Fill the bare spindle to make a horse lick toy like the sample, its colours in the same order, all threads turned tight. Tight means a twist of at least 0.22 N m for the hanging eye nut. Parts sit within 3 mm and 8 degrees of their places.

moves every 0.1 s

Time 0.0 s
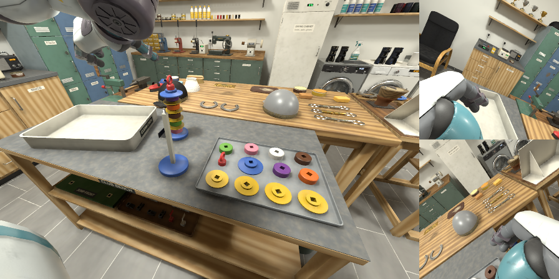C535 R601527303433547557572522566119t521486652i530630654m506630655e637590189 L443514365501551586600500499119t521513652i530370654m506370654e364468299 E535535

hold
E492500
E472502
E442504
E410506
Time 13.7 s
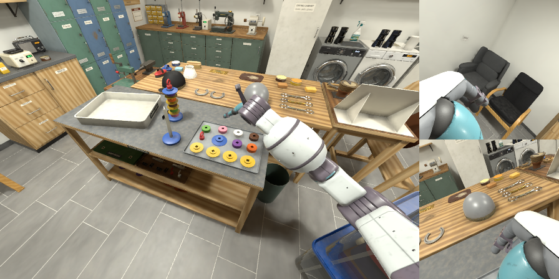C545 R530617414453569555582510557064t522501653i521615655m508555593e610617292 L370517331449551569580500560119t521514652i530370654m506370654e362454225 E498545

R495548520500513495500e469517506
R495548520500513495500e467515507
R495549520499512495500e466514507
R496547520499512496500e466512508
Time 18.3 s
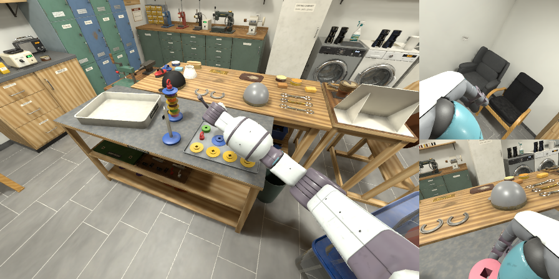C545 R497633436454574549573499569033t521521653i522593655m509555579e581617309 L370517331449551569580500560119t521513652i530370654m506370654e362454225 E498545

R473473493500481501500
R475471494500481501500
R475472494499481500500
R474471495499481500500
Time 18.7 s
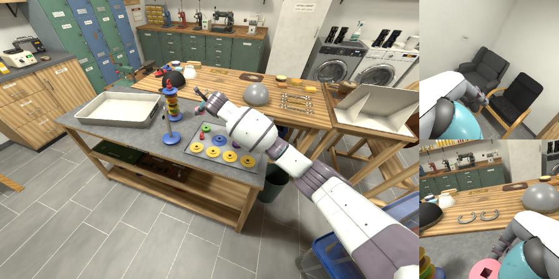C545 R485621433443574535551500586033t521521653i522593655m509555579e584611313 L370517331449551569580500560119t521514652i530370654m506370654e362454225 E498545

R472473494500481501500e504480513
R472474494500481501500
R471475494500481500500
R470475494499481500500
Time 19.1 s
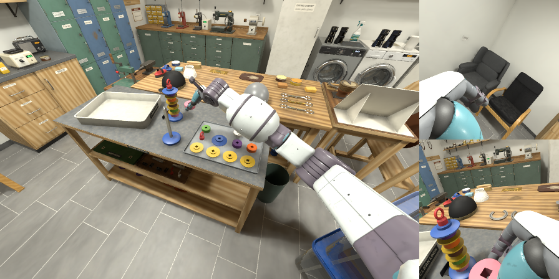C545 R474611430436574520529499596033t521521653i522593655m509555579e584603318 L370517331449551569580500560119t521514652i530370654m506370654e362454225 E498545

R468478493499481501500
R467482493500481501500
R471488495500485500500e489485511
R478492497500489500500
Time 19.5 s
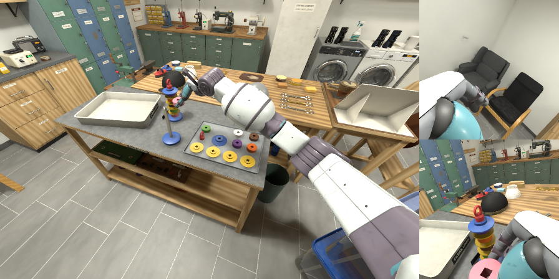C545 R461604427433574503504500600033t521521653i522593655m509555579e580596324 L370517331449551569580500560119t521513652i530370654m506370654e362454225 E498545

R488496498500494501500
hold
hold
hold
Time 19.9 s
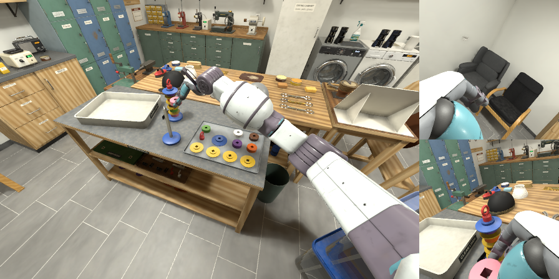C545 R458603426432574499499500600033t521521653i522593655m509555579e578595325 L370517331449551569580500560119t521514652i530370654m506370654e362454225 E498545

R489500499499499500500
R478500498
R470500497499499501500
R470500498
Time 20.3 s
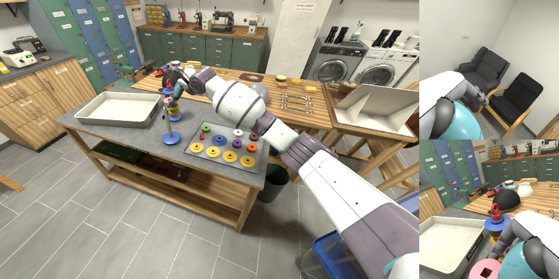C545 R449603425432573497497501600033t521521653i522593655m509555579e572595327 L370517331449551569580500560119t521514652i530370654m506370654e362454225 E498545

R476500498
R485500499e490497503
R492504498
R496507499t502515498
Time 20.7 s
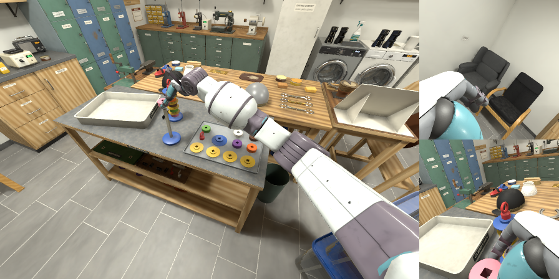C545 R442603425432573497497501600033t521521653i522593655m509555579e566594328 L370517331449551569580500560119t521513652i530370654m506370654e362454225 E498545

R499511500
R500512500
R500512500
R500513500
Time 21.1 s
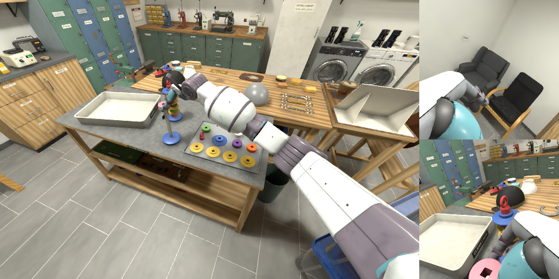C545 R442608425432573497497501600033t522521653i522593655m509555579e566597327 L370517331449551569580500560119t521514652i530370654m506370654e362454225 E498545

R500515500
R500519500
R500528500
R500537499e499513492
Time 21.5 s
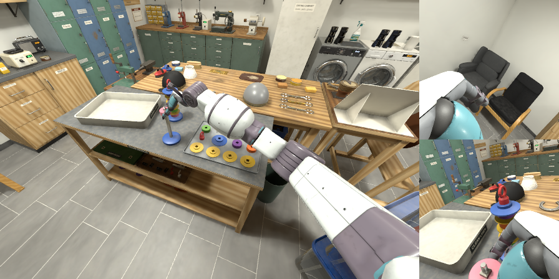C545 R442619425432573497497501600033t522521653i522593655m509555579e565601325 L370517331449551569580500560119t521513652i530370654m506370654e362454225 E498545

R500544499e499515491
R500543500e497516491
R500545500e495517490
R499544500e494516491
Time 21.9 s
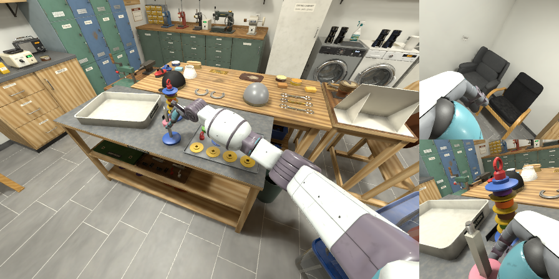C545 R442638425432573497497501600033t522521653i522593655m509555579e564607321 L370517331449551569580500560119t521514652i530370654m506370654e362454225 E498545

R499544500
R500544499500500500500
R500536500
R500527500
